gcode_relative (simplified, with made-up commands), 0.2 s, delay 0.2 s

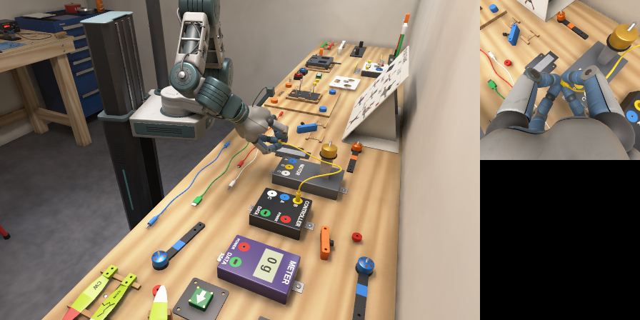R 441 -270 107, 65 39 -65, -8 -82 -57, 8, tips 0 -11 154, 18 0 156, 0 16 156, -9 0 153. Base. Camera 428 -1092 570, -10 83 -55, 99 13 1

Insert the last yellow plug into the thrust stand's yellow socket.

G91 G1 X8.9 Y-10.6 Z-1.2 A-15.9 B-0.4 C4.8 S0.4
